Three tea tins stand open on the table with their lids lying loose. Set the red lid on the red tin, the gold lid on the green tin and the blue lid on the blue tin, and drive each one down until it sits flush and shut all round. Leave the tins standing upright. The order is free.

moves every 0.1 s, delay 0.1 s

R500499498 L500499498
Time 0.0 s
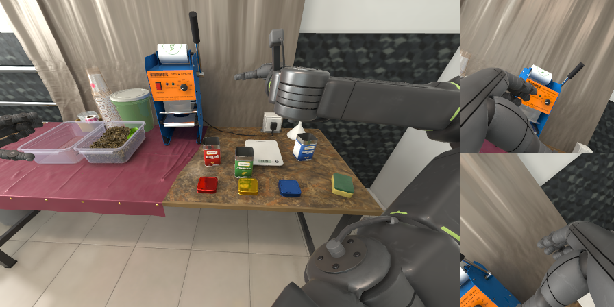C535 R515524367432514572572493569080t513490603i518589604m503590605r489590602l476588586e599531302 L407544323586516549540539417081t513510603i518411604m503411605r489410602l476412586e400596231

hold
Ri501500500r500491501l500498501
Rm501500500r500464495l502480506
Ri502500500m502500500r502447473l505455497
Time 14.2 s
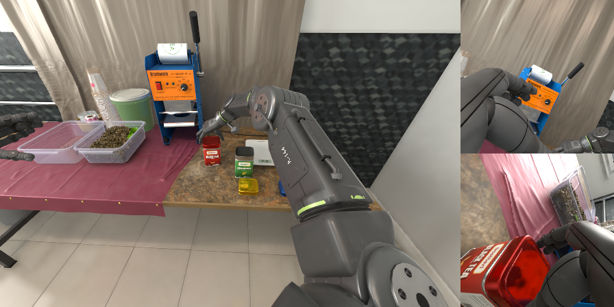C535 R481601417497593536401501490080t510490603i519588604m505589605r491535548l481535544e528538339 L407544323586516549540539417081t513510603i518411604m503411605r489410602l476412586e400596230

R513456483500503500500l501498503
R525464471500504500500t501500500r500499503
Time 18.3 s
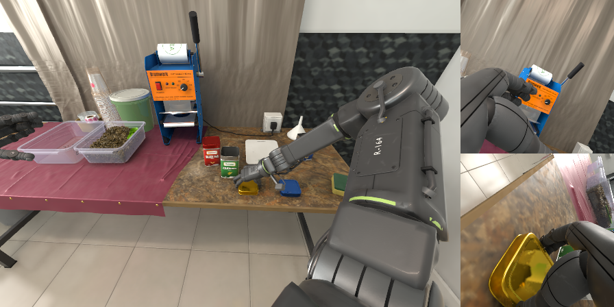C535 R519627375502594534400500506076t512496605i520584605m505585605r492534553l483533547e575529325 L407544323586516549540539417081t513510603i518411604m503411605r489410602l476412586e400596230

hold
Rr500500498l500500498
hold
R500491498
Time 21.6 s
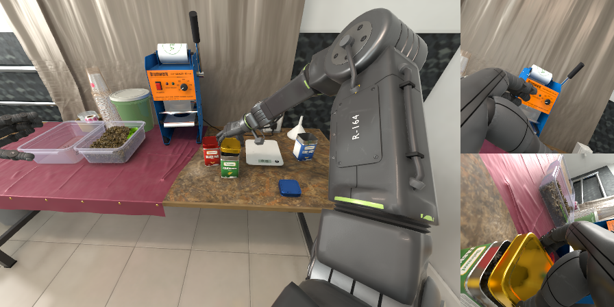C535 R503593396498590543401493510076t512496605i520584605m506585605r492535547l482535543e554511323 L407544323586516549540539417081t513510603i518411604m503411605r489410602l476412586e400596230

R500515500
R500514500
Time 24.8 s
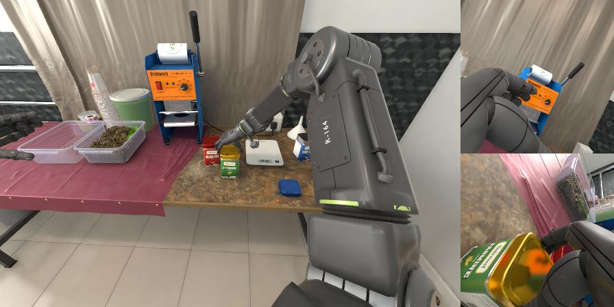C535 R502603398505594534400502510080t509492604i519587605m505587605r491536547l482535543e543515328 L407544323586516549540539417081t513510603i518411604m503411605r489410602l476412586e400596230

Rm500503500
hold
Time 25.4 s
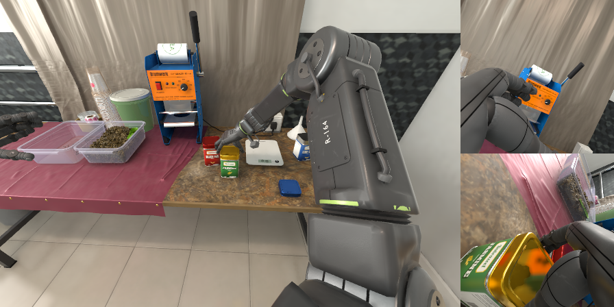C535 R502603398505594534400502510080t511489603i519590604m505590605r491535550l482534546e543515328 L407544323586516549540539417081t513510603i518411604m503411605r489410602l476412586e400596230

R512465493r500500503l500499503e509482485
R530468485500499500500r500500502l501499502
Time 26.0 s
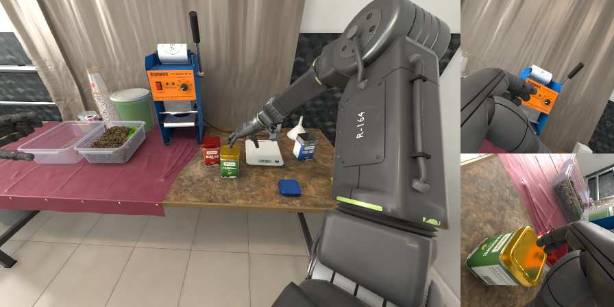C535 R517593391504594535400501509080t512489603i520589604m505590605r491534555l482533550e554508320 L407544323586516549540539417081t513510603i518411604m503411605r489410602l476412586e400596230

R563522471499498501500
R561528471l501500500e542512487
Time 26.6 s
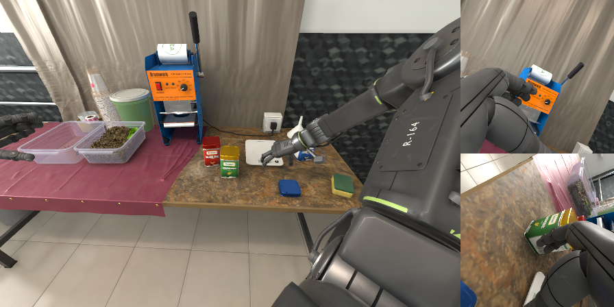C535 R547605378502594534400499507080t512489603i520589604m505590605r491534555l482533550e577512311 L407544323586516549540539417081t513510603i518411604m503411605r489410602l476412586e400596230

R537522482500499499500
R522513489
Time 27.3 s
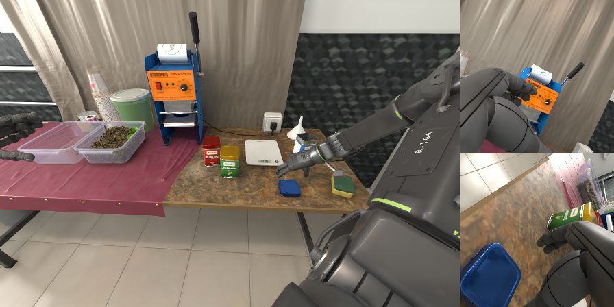C535 R559613373502594534400500506080t512489603i520589604m505590605r491534555l482533550e584517308 L407544323586516549540539417081t513510603i518411604m503411605r489410602l476412586e400596230

R501511499
R501523499
R501533498
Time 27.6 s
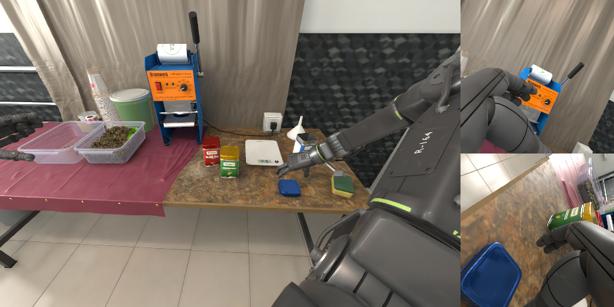C535 R559613373502594534400500506080t512489603i520589604m505590605r491534555l482533550e585517309 L407544323586516549540539417081t513510603i518411604m503411605r489410602l476412586e400596230

R501535498
R500530498
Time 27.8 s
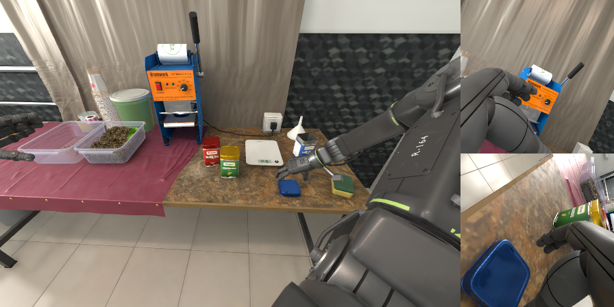C535 R559617373502594534400500506080t512489603i520589604m505590605r491534555l482533550e586521311 L407544323586516549540539417081t513510603i518411604m503411605r489410602l476412586e400596230

R500523498
R500514498
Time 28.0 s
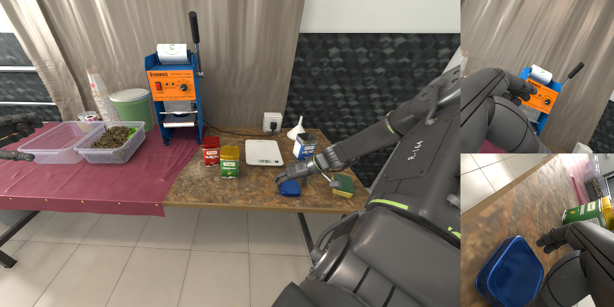C535 R559624372502594534400500506080t512489603i520589604m505590605r491534555l482533550e588525312 L407544323586516549540539417081t513510603i518411604m503411605r489410602l476412586e400596230

hold
R500502499
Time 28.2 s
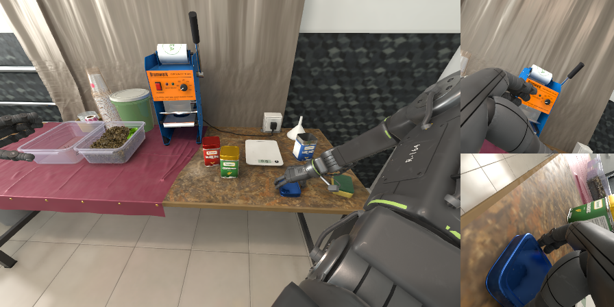C535 R559627372502594534400500506080t512489603i520589604m505590605r491534555l482533550e589528313 L407544323586516549540539417081t513510603i518411604m503411605r489410602l476412586e400596230

Rt500508501i500493501m500497500
Rt500510501i500490501m500494500
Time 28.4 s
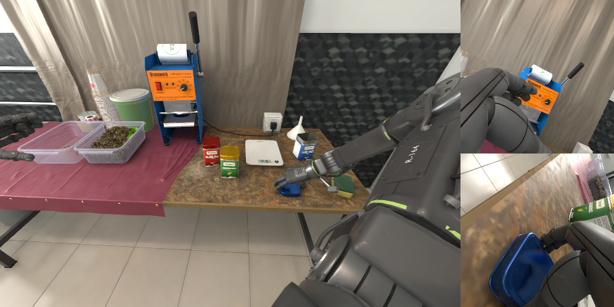C535 R559628372502594534400500506080t512489603i520589604m505590605r491534555l482533550e589528313 L407544323586516549540539417081t513510603i518411604m503411605r489410602l476412586e400596230

Rt500508501i500492501
Rt500502501i500498501m500494500
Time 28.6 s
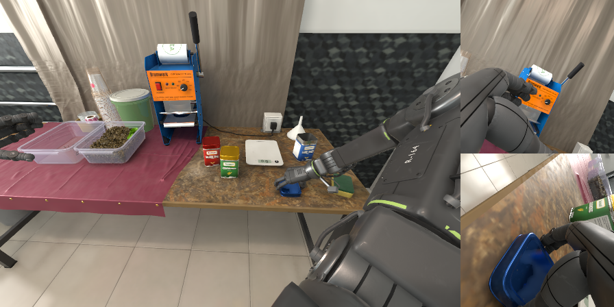C535 R559628372502594534400500506079t513494604i520585604m505587605r491534555l482533550e589528313 L407544323586516549540539417081t513510603i518411604m503411605r489410602l476412586e400596230

Rt500512502i499491502m500496501
Rt501528501i499485502m500490501r500500498l500500498
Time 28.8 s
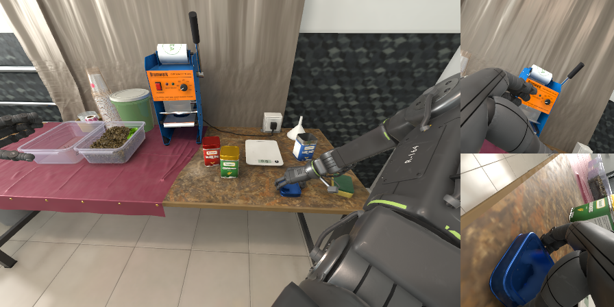C535 R559628373502594534400500506079t513494604i520585604m505585605r491534555l482533550e589528313 L407544323586516549540539417081t513510603i518411604m503411605r489410602l476412586e400596230

Rt502542497i499478501m500483500
Rt503547494i499474501m500479499r500500498l501500498
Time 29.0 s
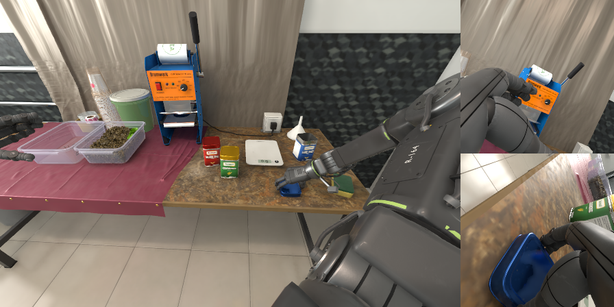C535 R559628373502594534400500506077t512495604i520585605m505585605r491534555l482533549e589528313 L407544323586516549540539417081t513510603i518411604m503411605r489410602l476412586e400596230

Rm500478499r500500498l501500498
Ri498473501r500500498
Rr500500498l500500498
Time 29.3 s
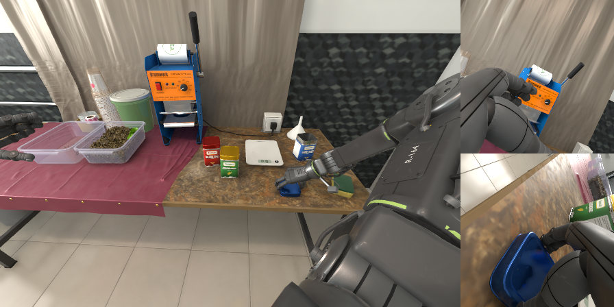C535 R559628373502594534400500506075t512497604i521585604m505585605r491534552l483533547e589528313 L407544323586516549540539417081t513510603i518411604m503411605r489410602l476412586e400596230

Rt503544494i498474501m500479499r500500498l500500498
Rt503541495i498476501m500480499r500500498
Rt503540496i498477501m499481499r500500498l500501498
Rt503538497m499482500r500501498
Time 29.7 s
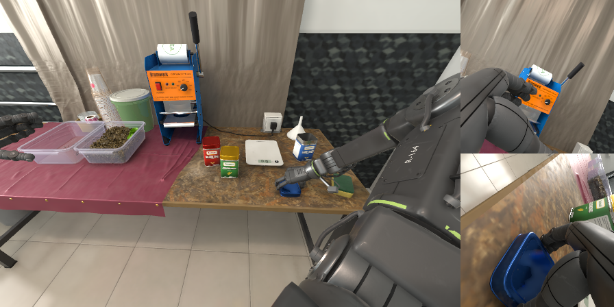C535 R559628373502594534400500506075t512497604i520585604m505585605r492534550l482533545e589528313 L407544323586516549540539417081t513510603i518411604m503411605r489410602l476412586e400596230

R501492501500502500500t503537497
R503479504500505500500t503539496r500501499l500501499
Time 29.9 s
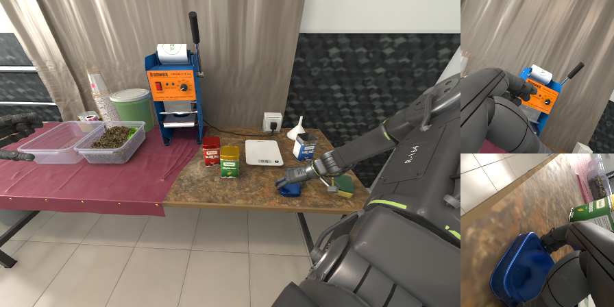C535 R559628373502594534400500506076t512497604i520585604m505585605r492534549l482534544e589528313 L407544323586516549540539417081t513510603i518411604m503411605r489410602l476412586e400596230

R505468509501510500500t503544494i499474501m500479499r500501499
R508463514502515500500t502545494i499473501m500478499
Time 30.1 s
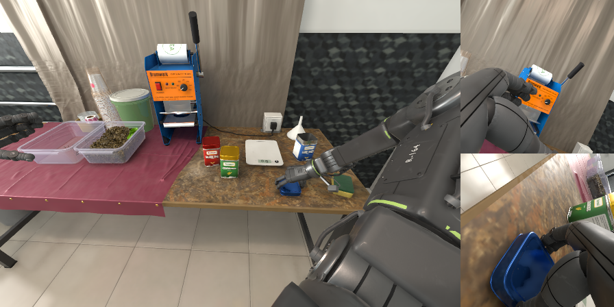C535 R560626373502594534400500508076t513497604i520585604m505585605r492535548l482534544e588527312 L407544323586516549540539417081t513510603i518411604m503411605r489410602l476412586e400596230

R510463519502520500500i499472501r500501499
R512465523503522500500t502542495i498475501m500480499
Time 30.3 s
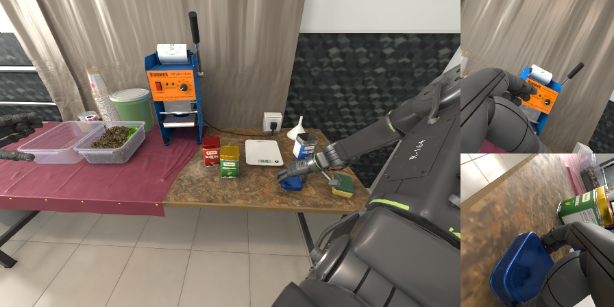C535 R561620375505594534401500515075t513497604i520585604m505585605r492535548l482535543e587523311 L407544323586516549540539417081t513510603i518411604m503411605r489410602l476412586e400596230

R513467525503524500500t502539496i498477501m500482499
R514469525503524500500t502538497i498478501m500483499
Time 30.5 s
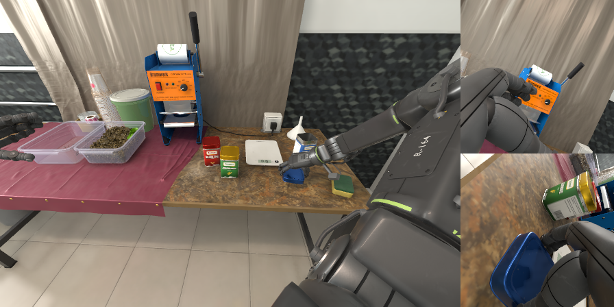C535 R563614379509593535404500527075t512497604i520584604m505585605r492536547l482535543e586519309 L407544323586516549540539417081t513510603i518411604m503411605r489410602l476412586e400596230

R514470526503524500500t502536498i499478502
R515470526503523500500
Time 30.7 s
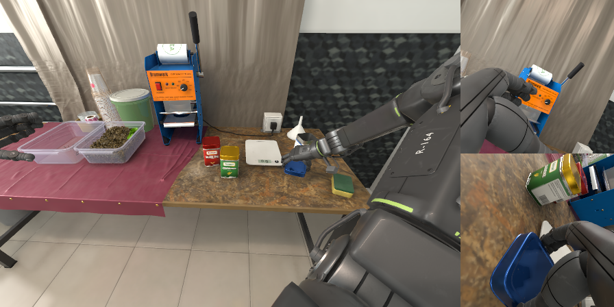C535 R565610383514593534408499540075t512497604i520584604m505585605r492536547l482535543e584516308 L407544323586516549540539417081t513510603i518411604m503411605r489410602l476412586e400596230

R515472527503523500500t503542495i499476501m500481499
R515473529503524500500t503545494i498474501m499479499
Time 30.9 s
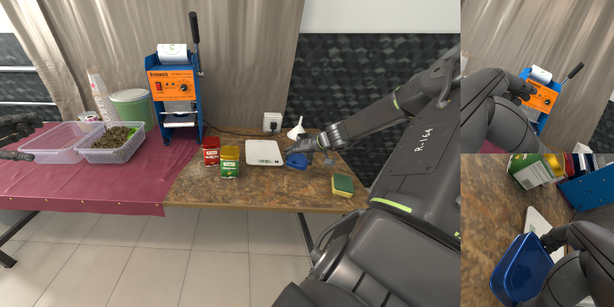C535 R567606387517593534413499549076t512496604i520585604m505585605r492536547l482535543e582514308 L407544323586516549540539417081t513510603i518411604m503411605r489410602l476412586e400596230

R516475530503524500500t503546494i498473501m499478499
R517478532503524500500t502543495i498475501m499480499
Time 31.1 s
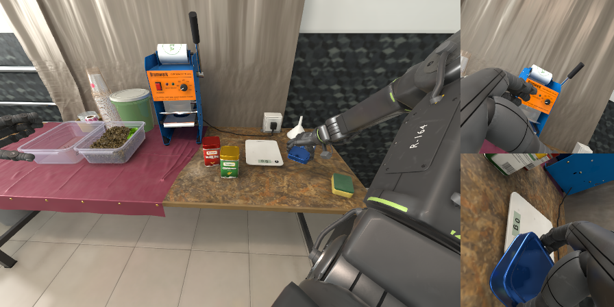C535 R571600393523592532422498563075t513497604i521584604m505585605r492536547l482535543e579512309 L407544323586516549540539417081t513510603i518411604m503411605r489410602l476412586e400596230

R518481533503523500500t502540496i499476501m500481499
R519485534503524500500t503539496i499477501m500482499
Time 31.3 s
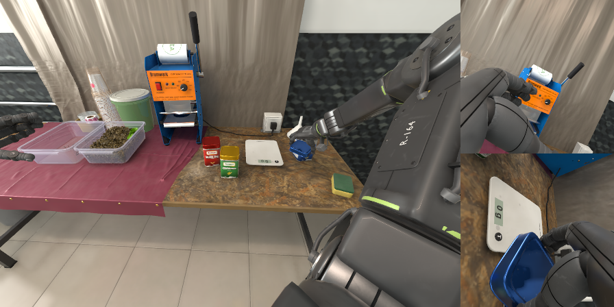C535 R573598396526592530429497571075t513497604i520584604m505585605r492536547l482535543e575510311 L407544323586516549540539417081t513510603i518411604m503411605r489410602l476412586e400596230

R519488536503524500500t503539497
R520492536503524500500t503540496
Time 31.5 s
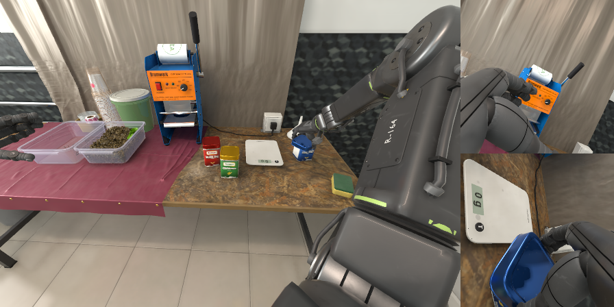C535 R577594403530591527442496581075t512497604i521585604m505585605r492536547l482535543e569510315 L407544323586516549540539417081t513510603i518411604m503411605r489410602l476412586e400596230

R520496537504523500500t503543495i498474501m500479499
R520499537504524499500t503545494i498473501m500478499
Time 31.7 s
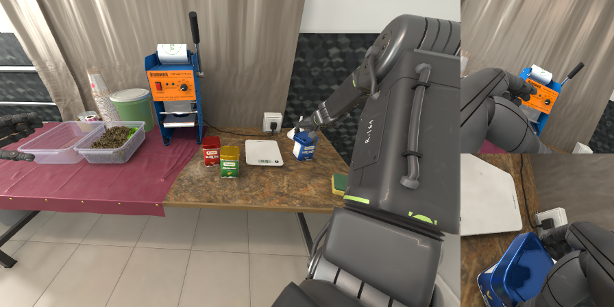C535 R580593409534591523454495588076t513497604i521585604m505585605r492536547l482535543e563512320 L407544323586516549540539417081t513510603i518411604m503411605r489410602l476412586e400596230

R520501536503522499500
R518502535503519499500t502543495i498475501m499480499
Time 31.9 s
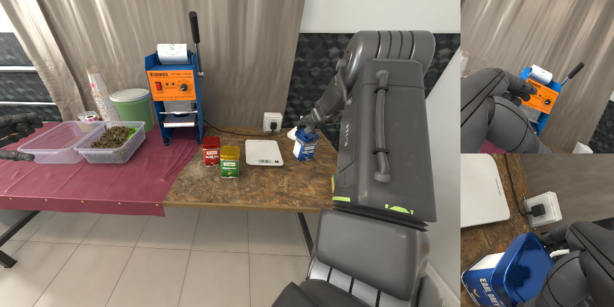C535 R584593415537591520466493594075t513497604i521584604m505585605r492536547l482535543e556515325 L407544323586516549540539417081t513510603i518411604m503411605r489410602l476412586e400596230

R514503528502513500500t502541496i498476501m499481499e478539525
Rt502539496i498477501m499482499e491526514
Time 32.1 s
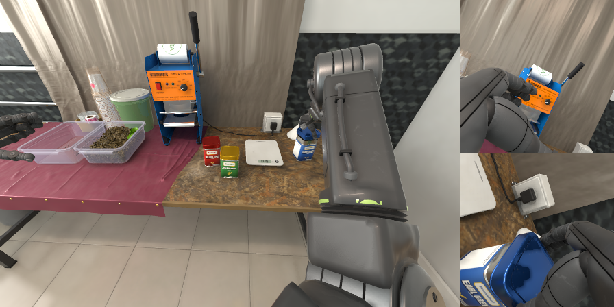C535 R587593421539591516477492597075t513496604i520584604m505585605r492536547l482535543e548522332 L407544323586516549540539417081t513510603i518411604m503411605r489410602l476412586e400596230

R505500506t502538497
Rt502540496
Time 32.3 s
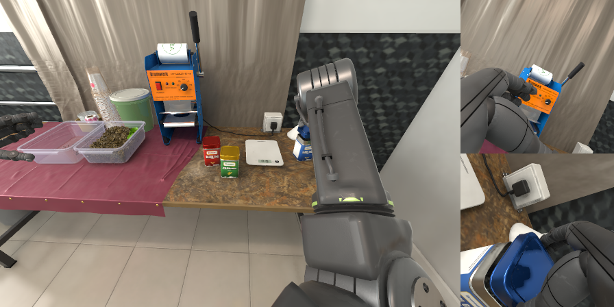C535 R589594425540591515483492598075t513497604i520585604m505585605r492536547l482535543e547527334 L407544323586516549540539417081t513510603i518411604m503411605r489410602l476412586e400596230

R501498499501500499500t503544494i499473501m500479499
Rt503545494m500478499
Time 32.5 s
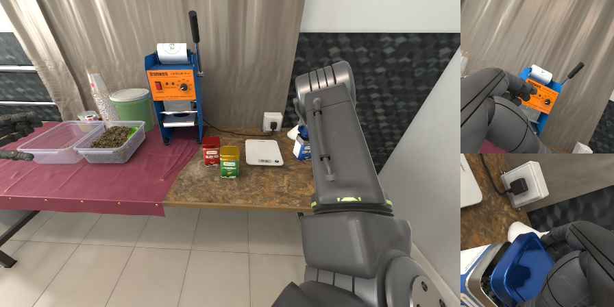C535 R589593426540591515483491598076t513497604i520585604m505585605r492536547l482535543e546528335 L407543323586516549540539417081t513510603i518411604m503411605r489410602l476412586e400596230

hold
R500501498t502541496i499475501m500481499
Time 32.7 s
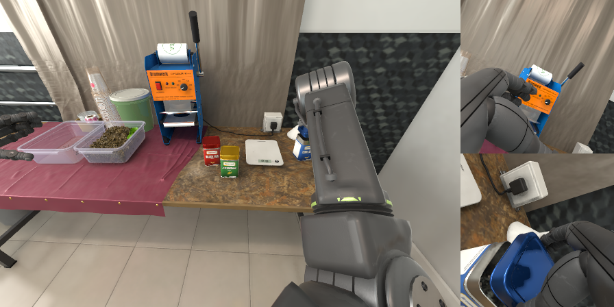C535 R589593426540590515483491598075t513497604i520585604m505585605r492536547l482535543e546528335 L407544323586516549540539417081t513510603i518411604m503411605r489410602l476412586e400596230

R500507497t502538497i499477501m500483499
R501513497500501499500t502537498i499479502m500484500e506505502
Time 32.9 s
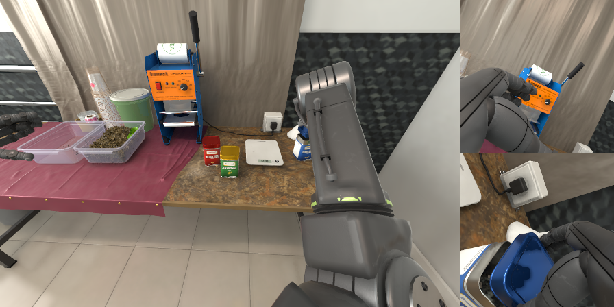C535 R589593426540590515483491598075t513497604i520584604m505584605r492536547l482535543e546528335 L407544323586516549540539417081t513510603i518411604m503411605r489410602l476412586e400596230

R501515498t502536498
R501514499t502537498
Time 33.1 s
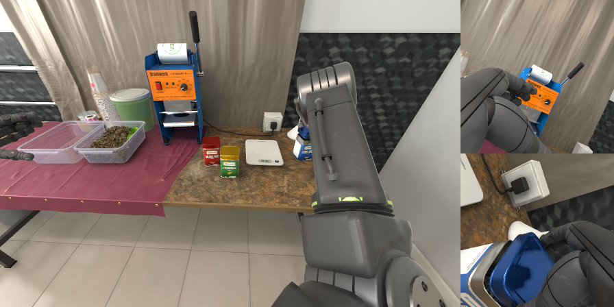C535 R589595426541590515484491598076t513496604i521584604m505584605r492536547l482535543e547528335 L407544323586516549540539417081t513510603i518411604m503411605r489410602l476412586e400596230

R501509501t503544495i498475501m499480499
R503505502t503545494i498473501m499478499
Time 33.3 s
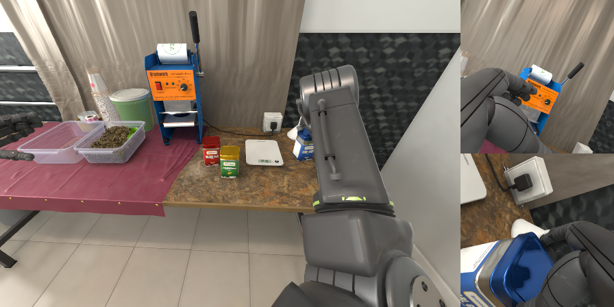C535 R590598426541590515484491598076t513496604i521585605m505585606r492536547l482535543e548529335 L407544323586516549540539417081t513510603i518411604m503411605r489410602l476412586e400596230

R503502503499500501500t503546494
R502502502498499502500
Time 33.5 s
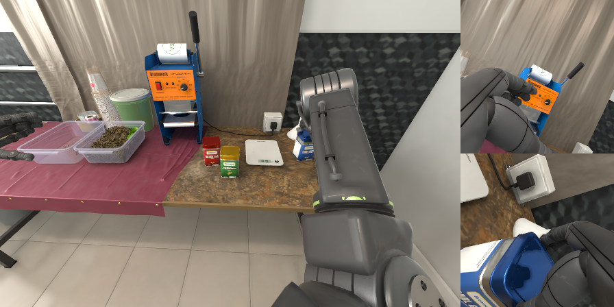C535 R590599426541590515484491598075t513497604i521585604m505585606r492536547l482535543e549530336 L407544323586516549540539417081t513510603i518411604m503411605r489410602l476412586e400596230

R501504500495499504500t502544495i498475501m500480499
R500505499493500505500t502542496i498476501m500481499e503516505
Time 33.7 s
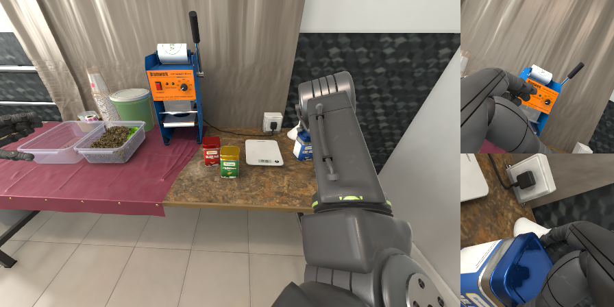C535 R590600427540590514484492598075t513496604i521584605m505584606r492536547l482535543e549532336 L407544323586516549540539417081t513510603i518411604m503411605r489410602l476412586e400596230

R500504498494500504500
hold
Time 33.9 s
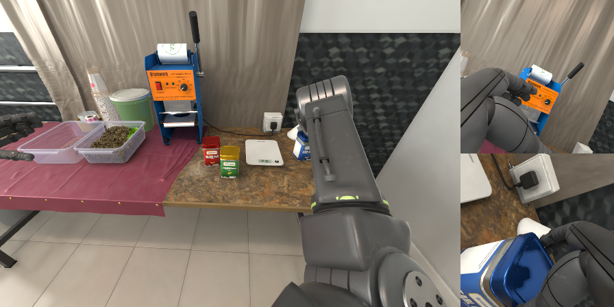C535 R590601427538592511484495599075t512496604i520584605m505584606r492536547l482535543e549535337 L407544323586516549540539417081t513510603i518411604m503411605r489410602l476412586e400596230

R500499498499500501500t503543495
Rt503546494i498474501m500479499
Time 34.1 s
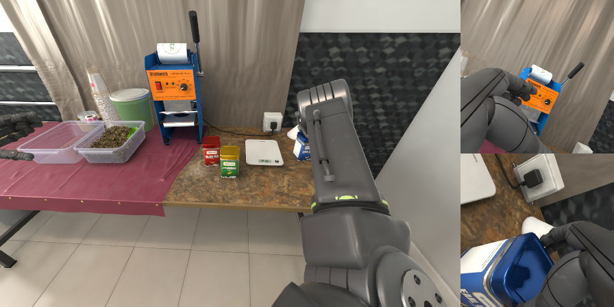C535 R590602427536593508484498599076t512496604i520584605m505584606r492536547l482535543e550536337 L407544323586516549540539417081t513510603i518411604m503411605r489410602l476412586e400596230

hold
hold
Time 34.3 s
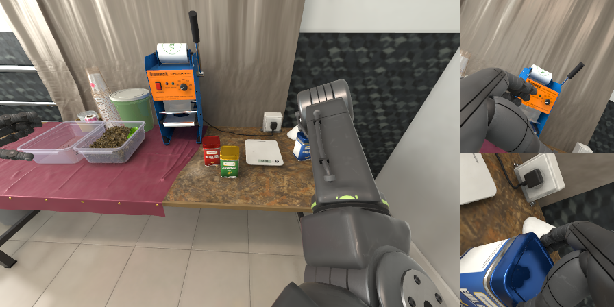C535 R590602427536593508484498599075t513496604i520584605m505584606r492536547l482535543e550536338 L407543323586516549540539417081t513510603i518411604m503411605r489410602l476412586e400596230

R500503499499500501500
R501506499498500502500t503543495i499476501m499481499
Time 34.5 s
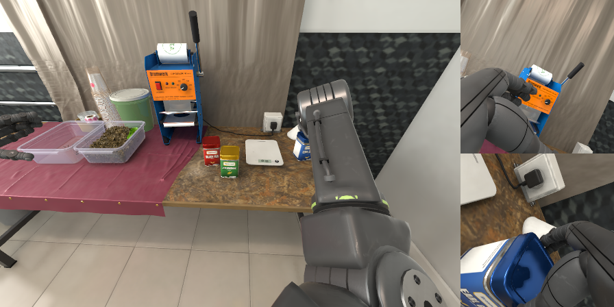C535 R590602427536593508484498599075t512496604i520584605m505584606r492536547l482535543e550536338 L407544323586516549540539417081t513510603i518411604m503411605r489410602l476412586e400596230

R501509499t503542496
R501510499
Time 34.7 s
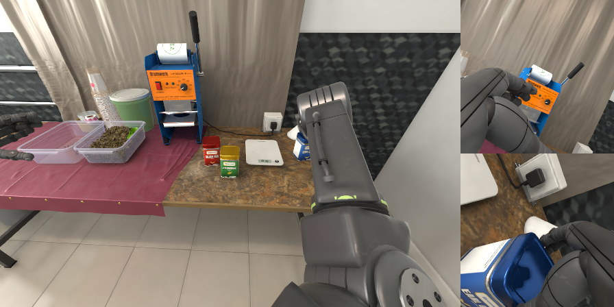C535 R590602427535593507484499599075t512496604i520584605m505584606r492536547l482535543e550537338 L407544323586516549540539417081t513510603i518411604m503411605r489410602l476412586e400596230

R500511499
R501512499t504545494i499474501m500479498
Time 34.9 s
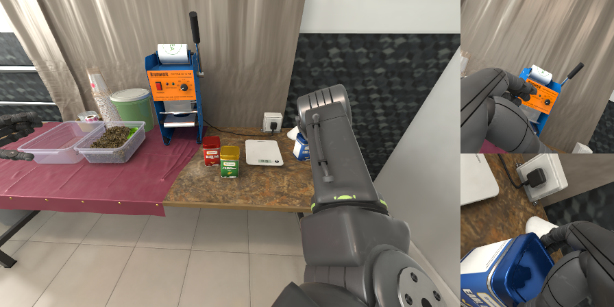C535 R590603428534594506484499599076t511496604i520584604m504585606r492536547l482535543e551538339 L407543323586516549540539417081t513510603i518411604m503411605r489410602l476412586e400596231

R501512499
Rt504546494i499474501m501478499
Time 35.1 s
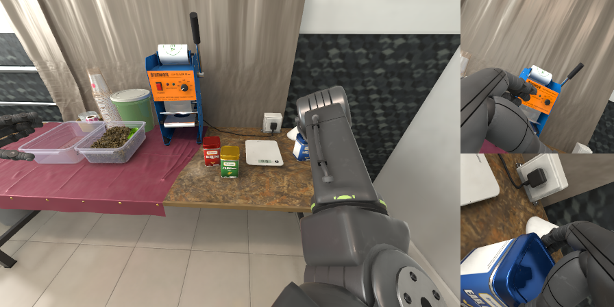C535 R590604428535594507484499599075t511497604i519585604m504585605r492536547l482535543e551539340 L407544323586516549540539417081t513510603i518411604m503411605r489410602l476412586e400596231

Rt504543495i499476501m501480499
R502510499t504539497i500478502m501482500
Rt505536498i500479502m501484500
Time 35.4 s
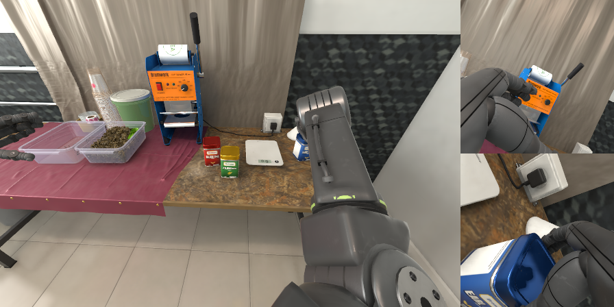C535 R590604428535594507484498599075t509496604i518584604m504585605r492536547l482535543e551539340 L407544323586516549540539417081t513510603i518411604m503411605r489410602l476412586e401596232

Rt505535498i501480502
R502507499t502518502i500490502m501492501
R502501500t499500500i500499500m500499500
R502498500t500499500i500500501m500501500
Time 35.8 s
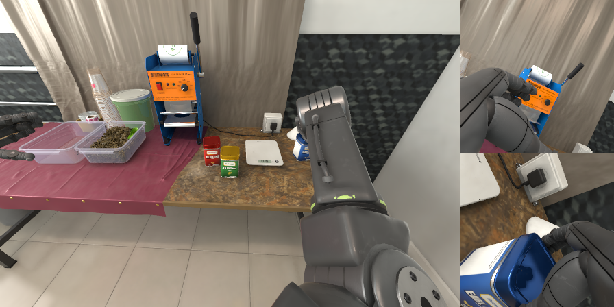C535 R590604428534594507484498599076t509496604i518585604m503586605r492536547l482535543e551539340 L407544323586516549540539417081t513510603i518411604m503411605r489410602l476412586e401596232

R502497500t500499500i500501500
Rt500499500i500501500m500502500
